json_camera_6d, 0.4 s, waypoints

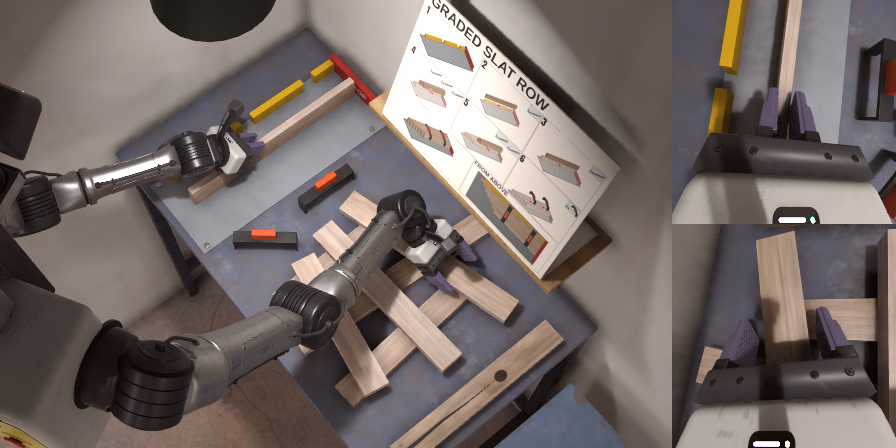R 240 93 1887, 65 69 31, -61 73 -32, 72. L -176 -166 1995, 62 -17 77, 62 70 -35, 17. Camera 1800, -3 -42 -91
{"right": {"position": [0.240, 0.093, 1.887], "rotation": [0.446, -0.018, -0.895, -0.611, 0.725, -0.318], "gripper": 0.072}, "left": {"position": [-0.176, -0.166, 1.995], "rotation": [0.479, -0.691, -0.541, 0.623, 0.702, -0.346], "gripper": 0.017}}

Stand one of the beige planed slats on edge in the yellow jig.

{"right": {"position": [0.241, 0.094, 1.890], "rotation": [0.452, -0.017, -0.892, -0.611, 0.723, -0.324], "gripper": 0.072}, "left": {"position": [-0.176, -0.166, 1.996], "rotation": [0.478, -0.691, -0.543, 0.623, 0.702, -0.345], "gripper": 0.008}}
